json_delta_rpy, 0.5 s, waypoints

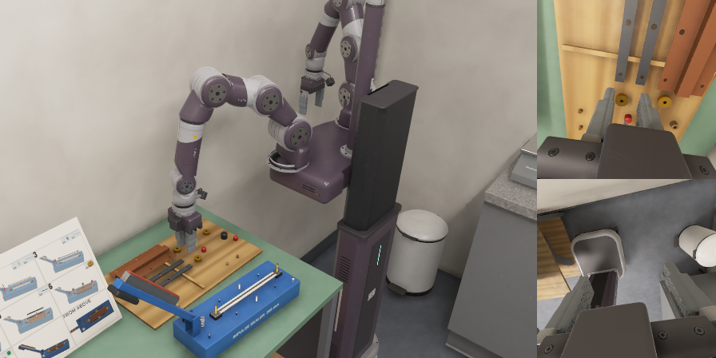R 304 -278 252, 0 0 -100, 0 -100 0, 94. L 179 505 92, -2 -1 -100, 100 -1 -2, 31. Base. Camera -810 1409 1127, 52 -68 -51, -77 -63 5

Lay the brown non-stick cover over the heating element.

{"right": {"position": {"x": 0.3, "y": -0.2, "z": -0.1}}, "left": {"position": {"x": 94.8, "y": 46.3, "z": -22.3}, "rotation": {"roll": 0.2, "pitch": -0.4, "yaw": 0.9}}, "base": {"forward": 0.1, "left": 0.0, "turn_left": 0.0}}
